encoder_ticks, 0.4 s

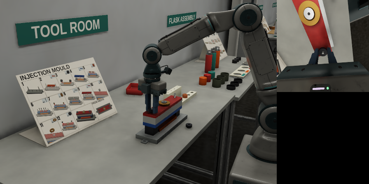R joints -5 17 16 103 -5 62 131, 501 148 125, -1 0 -100, -95 30 1, 26. Torso joints 430. Base. Camera 48 1138 566, 44 -84 -32, -89 -46 0
1990,2237,2233,3218,1989,2750,3534,26,430,0,0,2048

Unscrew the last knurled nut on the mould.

2064,2248,2323,3213,1958,2755,2931,17,430,0,0,2048
